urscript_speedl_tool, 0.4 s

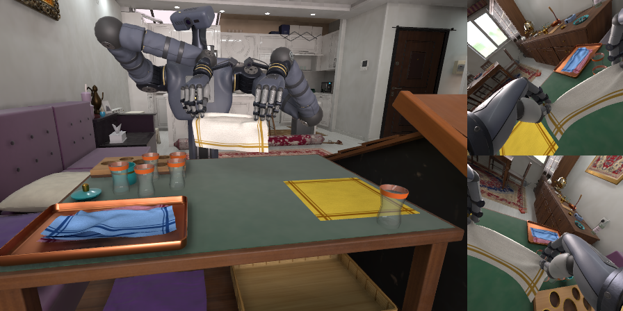R -100 82 810, 6 98 -21, -29 -19 -94, 0, tips 16 46 122, 21 58 125, 4 54 124, -13 52 122, -27 54 109. L 76 83 755, -17 98 -14, 29 19 94, 0, tips 16 -45 122, 21 -58 126, 4 -54 123, -12 -51 122, -28 -53 109. Base. Camera 286, 0 26 97, 100 0 0

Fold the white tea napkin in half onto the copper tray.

speedl(in_tool([0.002, 0.001, 0.001, 0.00, 0.00, 0.00]), a=5) # right
rq_move(255) # right
set_thumb([0.000, 0.000, 0.000]) # right
set_index([0.000, 0.000, 0.000]) # right
set_middle([0.000, 0.000, 0.000]) # right
set_ring([0.000, 0.000, 0.000]) # right
set_little([0.000, 0.000, 0.000]) # right
speedl(in_tool([-0.002, 0.000, 0.000, 0.00, 0.00, 0.00]), a=5) # left
rq_move(255) # left
set_thumb([0.000, 0.000, 0.000]) # left
set_index([0.000, 0.000, 0.000]) # left
set_middle([0.000, 0.000, 0.000]) # left
set_ring([0.000, 0.000, 0.000]) # left
set_little([0.000, 0.000, 0.000]) # left
set_base([0.000, 0.000, -0.218])
